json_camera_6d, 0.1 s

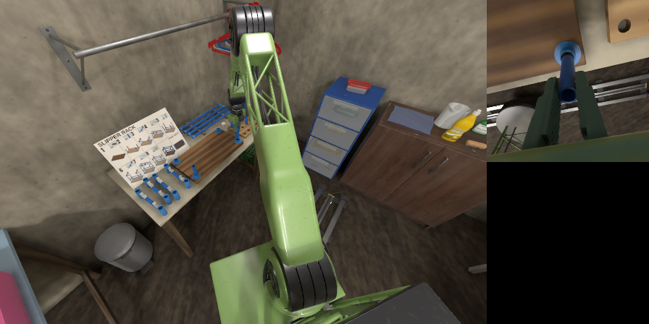R -39 -206 1196, 0 66 75, 61 -60 52, 18. Base. Camera 890, 0 -66 -75
{"arm": {"position": [-0.039, -0.206, 1.196], "rotation": [-0.791, -0.461, 0.402, 0.612, -0.596, 0.520], "gripper": 0.018}, "base": [0.000, 0.000, 0.000]}

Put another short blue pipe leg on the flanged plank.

{"arm": {"position": [-0.040, -0.202, 1.203], "rotation": [-0.791, -0.461, 0.402, 0.612, -0.596, 0.520], "gripper": 0.000}, "base": [0.000, 0.000, 0.000]}
